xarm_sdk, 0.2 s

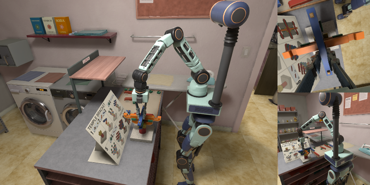R 389 345 186, 0 -1 -100, -100 -5 0, 19. Base. Camera 182 1160 844, 22 -84 -50, -97 -24 -3
arm.set_servo_cartesian([389.3, 345.4, 186.4, 180.0, -0.4, -87.1])
arm.set_gripper_position(119)
base.move(0.0, 0.0, 0.0)

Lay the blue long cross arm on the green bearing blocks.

arm.set_servo_cartesian([389.3, 345.4, 170.4, 179.9, -0.1, -87.1])
arm.set_gripper_position(63)
